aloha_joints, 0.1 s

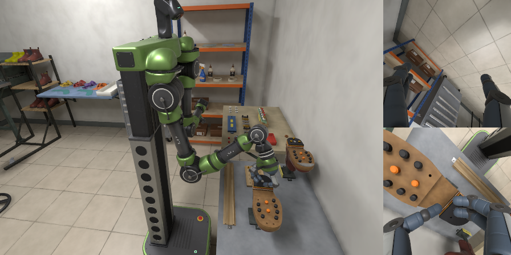R joints -1 7 126 -25 -105 -148, 479 -254 1050, -7 6 -100, -71 70 9, 18, tips 0 -17 129, 12 18 130, -12 18 131. L joints 79 -14 117 -28 -108 -33, 83 564 885, -2 48 -88, -70 -63 -33, 126, tips 0 75 145, 12 -74 147, -12 -74 147. Torso joints 698. Base. Camera 306 -954 1703, -16 86 -48, 99 16 -3
[1.378, -0.251, 2.039, -0.488, -1.893, -0.583, 1.00, 0.000, 0.075, 0.145, 0.012, -0.074, 0.147, -0.012, -0.074, 0.147, -0.009, 0.129, 2.191, -0.439, -1.837, -2.578, 0.14, 0.000, -0.017, 0.129, 0.012, 0.018, 0.130, -0.012, 0.018, 0.131, 0.698, 0.000, 0.000, 0.000]

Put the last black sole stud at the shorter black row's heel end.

[1.379, -0.251, 2.038, -0.487, -1.891, -0.583, 1.00, 0.000, 0.075, 0.145, 0.012, -0.074, 0.147, -0.012, -0.074, 0.147, -0.176, 0.204, 2.084, -0.531, -1.860, -2.428, 0.13, 0.000, -0.018, 0.129, 0.012, 0.017, 0.130, -0.012, 0.017, 0.130, 0.698, 0.000, 0.000, 0.000]
